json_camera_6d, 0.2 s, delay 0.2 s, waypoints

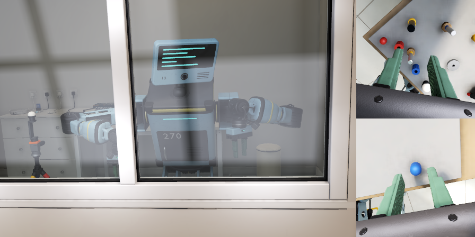R -275 283 1826, 4 98 17, -99 2 12, 34. L 269 154 1654, 6 99 16, -84 13 -53, 37. Base. Camera 643, -4 -98 -17
{"right": {"position": [-0.275, 0.283, 1.826], "rotation": [-0.114, 0.178, -0.977, -0.993, 0.024, 0.120], "gripper": 0.034}, "left": {"position": [0.269, 0.154, 1.654], "rotation": [0.543, 0.105, -0.833, -0.838, 0.133, -0.529], "gripper": 0.037}, "base": [0.000, 0.000, 0.000]}

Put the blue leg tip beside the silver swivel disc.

{"right": {"position": [-0.273, 0.301, 1.830], "rotation": [-0.114, 0.179, -0.977, -0.992, 0.024, 0.120], "gripper": 0.034}, "left": {"position": [0.269, 0.154, 1.654], "rotation": [0.535, 0.101, -0.839, -0.843, 0.130, -0.522], "gripper": 0.037}, "base": [0.001, 0.000, 0.001]}
